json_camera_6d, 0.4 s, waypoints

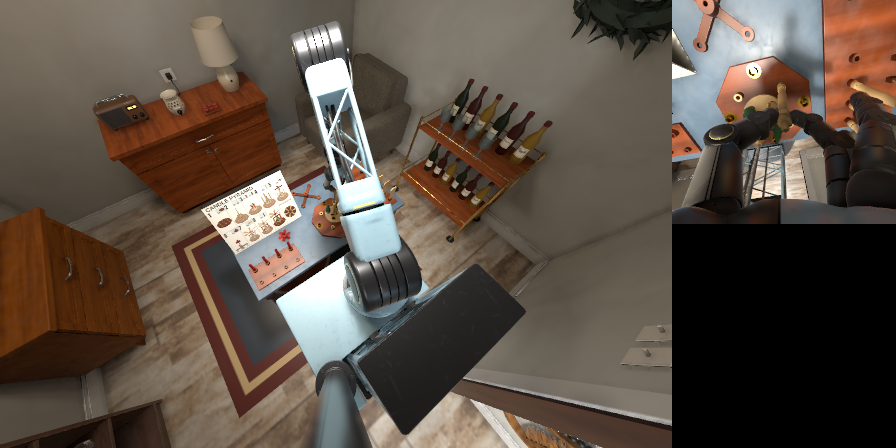R 4 -195 1211, 4 48 88, 93 -34 14, 11, tips 0 -18 175, 30 94 177, 0 16 177, -30 94 176. Camera 1150, 0 -49 -87
{"arm": {"position": [0.004, -0.195, 1.211], "rotation": [-0.370, -0.809, 0.457, 0.928, -0.343, 0.145], "gripper": 0.011, "thumb": [0.000, -0.018, 0.175], "index": [0.030, 0.094, 0.177], "middle": [0.000, 0.016, 0.177], "ring": [-0.030, 0.094, 0.176]}}

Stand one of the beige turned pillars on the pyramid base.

{"arm": {"position": [0.004, -0.195, 1.211], "rotation": [-0.370, -0.808, 0.458, 0.928, -0.343, 0.146], "gripper": 0.013, "thumb": [0.000, -0.019, 0.174], "index": [0.030, 0.094, 0.177], "middle": [0.000, 0.018, 0.177], "ring": [-0.030, 0.094, 0.176]}}
